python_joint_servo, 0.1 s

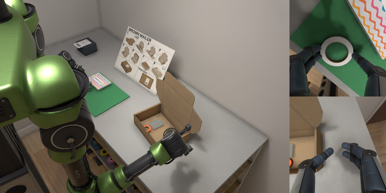R joints 10 -7 123 45 -88 78, 521 -210 957, 57 -2 -82, -3 -100 0, 19, tips 0 -19 145, 12 18 146, -12 18 147. L joints 63 4 95 40 -102 89, 324 543 824, 0 0 -100, 81 -58 0, 72, tips 0 43 145, 12 -47 147, -12 -45 147. Torso joints 661. Base. Camera 28 -652 1839, 40 62 -68, 84 -54 0
right.servo_j([0.181, -0.128, 2.146, 0.779, -1.538, 1.362])
right.gripper.move(0.019)
right.move_thumb(0.000, -0.019, 0.145)
right.move_index(0.012, 0.018, 0.146)
right.move_middle(-0.012, 0.018, 0.147)
left.servo_j([1.096, 0.068, 1.662, 0.706, -1.786, 1.559])
left.gripper.move(0.072)
left.move_thumb(0.000, 0.043, 0.145)
left.move_index(0.012, -0.047, 0.147)
left.move_middle(-0.012, -0.045, 0.147)
torso.move(0.661)
base.move(0.000, 0.000, 0.000)

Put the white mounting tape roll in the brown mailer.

left.servo_j([1.093, 0.069, 1.673, 0.710, -1.793, 1.570])
left.gripper.move(0.056)
left.move_thumb(0.000, 0.035, 0.145)
left.move_index(0.012, -0.038, 0.147)
left.move_middle(-0.012, -0.036, 0.147)
